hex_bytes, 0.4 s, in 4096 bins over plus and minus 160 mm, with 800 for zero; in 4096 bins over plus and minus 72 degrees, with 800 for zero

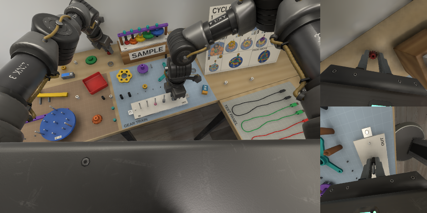R 63 595 328, 0 100 0, 31 0 -95, 12. L -292 608 633, 11 97 23, 89 0 -45, 28. Base. Camera 630, 0 91 42, 100 0 0

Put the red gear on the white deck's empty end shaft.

800802807800800800C92800800800800800800FFF800800800
